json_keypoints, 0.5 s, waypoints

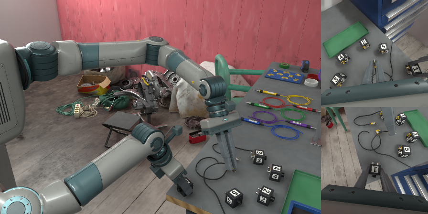R 583 347 27, 17 46 -87, 94 -34 0, 39. L 678 479 71, 46 -20 -87, -40 -92 0, 9. Camera 974 -295 705, -53 70 -47, 80 60 1
{"right": {"points": [562.1, 291.3, 130.9, 554.8, 357.2, 26.6, 610.3, 336.9, 26.6]}, "left": {"points": [622.4, 503.2, 174.4, 671.9, 466.1, 70.5, 683.5, 492.9, 70.6]}}

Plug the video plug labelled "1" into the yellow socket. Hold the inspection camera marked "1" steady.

{"right": {"points": [561.9, 291.2, 130.6, 559.4, 355.6, 26.4, 605.8, 338.6, 26.5]}, "left": {"points": [615.2, 515.7, 189.1, 650.0, 465.0, 85.6, 664.5, 479.1, 85.6]}}
